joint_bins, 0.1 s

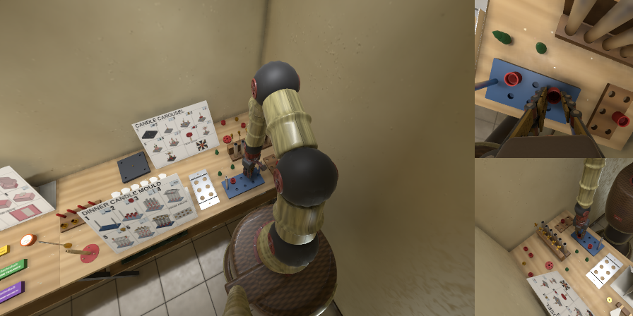R joints 15 24 48 100 2 8 -40, 441 -107 863, 1 0 -100, 39 -92 0, 30. Torso joints 378. Base. Camera 40 160 1853, 45 -21 -87, -43 -90 0

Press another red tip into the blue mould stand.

128 128 128 128 128 128 128 31 128 128 128 128
